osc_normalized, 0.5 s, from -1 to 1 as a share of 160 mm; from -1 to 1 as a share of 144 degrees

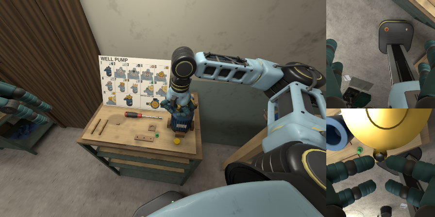R 385 -211 1008, 0 0 -100, -82 -57 0, 11, tips 19 -14 109, 19 14 109, -19 13 109, -19 -14 109. L 362 196 1205, 0 0 -100, 0 -100 0, 112, tips 19 66 131, 19 -66 131, -19 -66 131, -19 66 131. Base. Head -24 49. Camera 124 -32 1391, 60 -27 -75, -41 -91 0

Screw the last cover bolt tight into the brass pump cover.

[0.030, 0.013, -0.001, 0.000, 0.000, -0.112, 0.94, 0.000, 0.009, 0.002, 0.000, -0.011, 0.004, 0.000, -0.040, 0.000, 0.000, 0.042, 0.003, 0.000, 0.000, 0.000, 0.000, 0.000, 0.000, -1.00, 0.000, 0.000, 0.000, 0.000, 0.000, 0.000, 0.000, 0.000, 0.000, 0.000, 0.000, 0.000, 0.000, 0.000, 0.000, 0.000, 0.000]
